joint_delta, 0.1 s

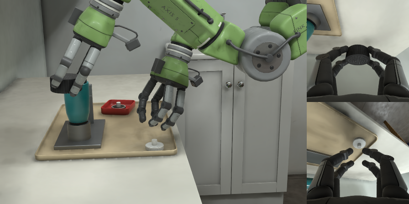R joints -39 -18 46 86 142 107 63, 448 82 71, 38 22 -90, -52 86 -1, 21, tips 18 -18 146, 18 18 146, -18 18 146, -18 -18 146. L joints 3 5 41 86 135 128 44, 619 221 199, 50 2 -87, -4 100 -1, 43, tips 19 29 146, 18 -29 145, -18 -29 146, -18 29 146. Torso joints 711. Base. Camera 492 1083 384, -4 -96 -26, -100 5 -2

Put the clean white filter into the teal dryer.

R495503497499507495500499t500500500i500500500m500500500r500500500 L500500500500500500500485t500475492i503538484m503538484r503462483 B500500500
